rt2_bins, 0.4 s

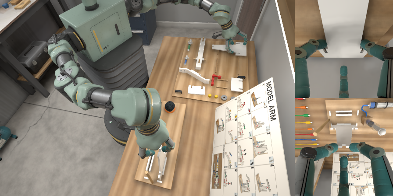R 667 -241 252, 5 2 -100, 1 100 3, 28, tips 0 -22 146, 19 11 146, -19 11 147. L 513 591 41, 45 25 -86, -80 55 -26, 76, tips 0 46 147, 40 -23 147, -40 -23 147. Base. Camera 839 -348 799, -49 33 -81, 69 71 -13

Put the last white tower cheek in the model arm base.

0 128 128 128 128 128 128 204 128 128 128 128 128 128 128 128 128 128 128 128 128 128 128 148 128 127 127 125 131 127 132 130 127 128 128 128
